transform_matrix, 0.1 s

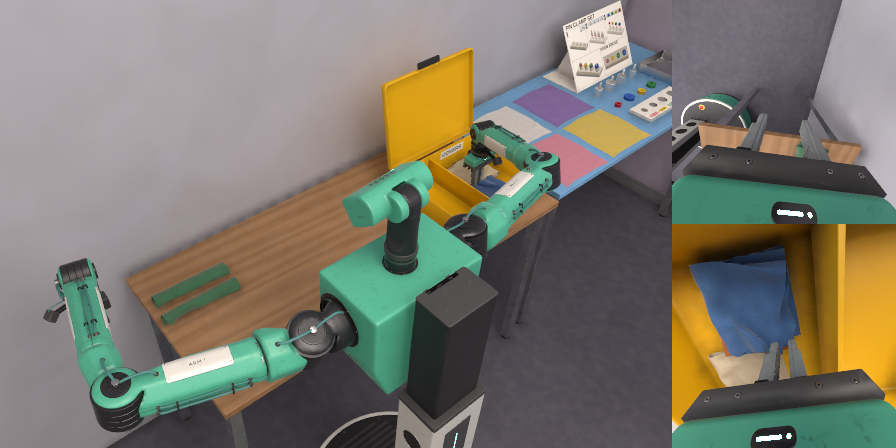R 473 -784 66, -1 -1 -100, 1 100 -1, 13. L 535 577 216, 1 0 -100, 100 -1 1, 49. Base. Camera -662 728 1519, 59 -45 -67, -62 -79 -1
right matrix: -1.000 0.011 -0.006 0.473 0.011 1.000 -0.013 -0.784 0.006 -0.013 -1.000 0.066; gripper: 0.013
left matrix: 0.011 1.000 0.013 0.535 1.000 -0.011 0.002 0.577 0.002 0.012 -1.000 0.216; gripper: 0.049
base: 0.000 0.000 0.000

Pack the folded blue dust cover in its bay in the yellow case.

right matrix: -1.000 0.011 -0.004 0.465 0.011 0.999 -0.029 -0.780 0.003 -0.030 -1.000 0.095; gripper: 0.028
left matrix: 0.011 1.000 0.012 0.535 1.000 -0.011 0.002 0.577 0.002 0.012 -1.000 0.216
